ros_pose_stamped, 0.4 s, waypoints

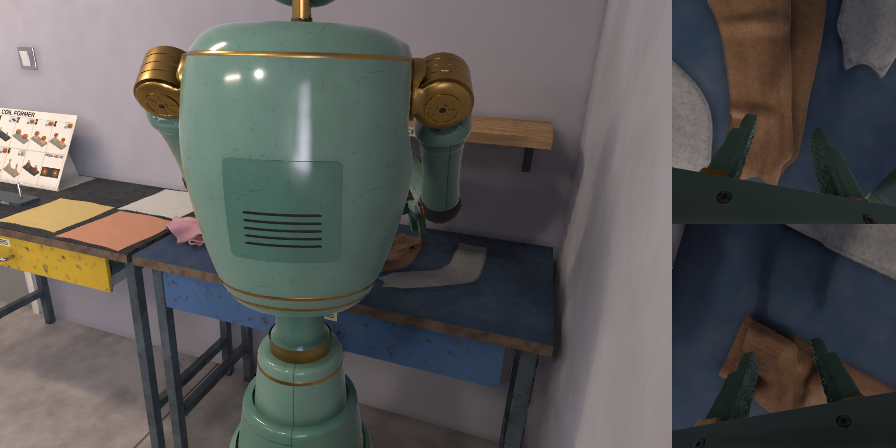R 534 -271 830, 16 -22 -96, -93 -36 -7, 50. L 351 -65 837, 7 -26 -96, -97 -25 0, 51. Base. Camera -869 -136 1390, 93 7 -36, 8 -100 2
right_pose: {position: {x: 0.5337, y: -0.2706, z: 0.8303}, orientation: {x: 0.814, y: -0.565, z: 0.128, w: 0.043}}
right_gripper: {position: 0.0504}
left_pose: {position: {x: 0.3505, y: -0.0645, z: 0.8374}, orientation: {x: 0.782, y: -0.607, z: 0.109, w: 0.083}}
left_gripper: {position: 0.0508}
base: {forward: 0.0000, left: 0.0000, turn_left: 0.000}

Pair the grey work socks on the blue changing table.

right_pose: {position: {x: 0.5133, y: -0.3298, z: 0.8424}, orientation: {x: 0.906, y: -0.377, z: 0.182, w: 0.063}}
right_gripper: {position: 0.0514}
left_pose: {position: {x: 0.3328, y: -0.1105, z: 0.8527}, orientation: {x: 0.781, y: -0.605, z: 0.120, w: 0.092}}
left_gripper: {position: 0.0520}
base: {forward: 0.0001, left: 0.0002, turn_left: 0.000}
